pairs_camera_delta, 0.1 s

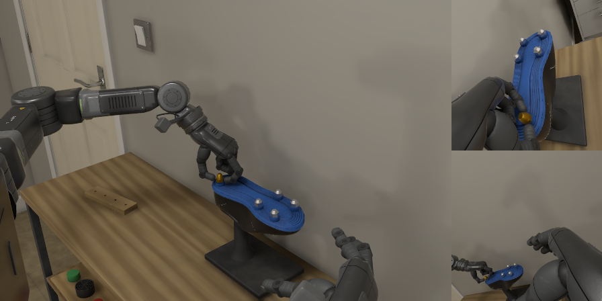R 105 144 688, -43 -15 89, 82 -47 31, 96, tips 15 -12 123, 21 106 124, 4 106 125, -13 107 122, -28 104 102. L -12 74 1212, 5 90 42, -94 -10 34, 10, tips 18 -29 106, 18 -65 107, 6 -44 64, -9 -40 57, -22 -40 51. Base. Camera 785, -6 -90 -43

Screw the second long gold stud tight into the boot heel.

R: position x=+0 y=+0 z=+0 | L: position x=+0 y=-1 z=+0 rotation rx=-1.0 ry=-12.0 rz=-6.2 grip=+1 thumb thumb_x=+0 thumb_y=+1 thumb_z=+0 index index_x=-1 index_y=+0 index_z=+0 middle middle_x=+0 middle_y=+0 middle_z=+6 ring ring_x=-1 ring_y=+0 ring_z=+5 little little_x=+0 little_y=-1 little_z=+5 | base forward=+0 left=+0 turn_left=+0.0
